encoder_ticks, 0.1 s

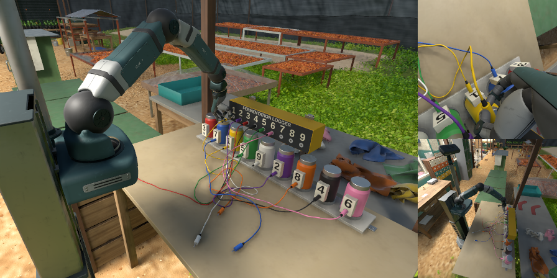R joints -23 50 79 34 -94, 658 222 1070, 48 -45 -75, -20 78 -59, 0, tips 18 34 105, 19 57 107, 6 40 64. Torso joints 820. Base. Camera 5 -672 1540, 46 76 -46, 85 -52 0
1781,2614,2950,2439,983,0,18,34,105,19,57,107,6,40,64,820,0,0,2048

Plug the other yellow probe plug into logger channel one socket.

1781,2612,2954,2426,989,0,19,40,101,21,48,102,6,40,64,820,0,0,2048
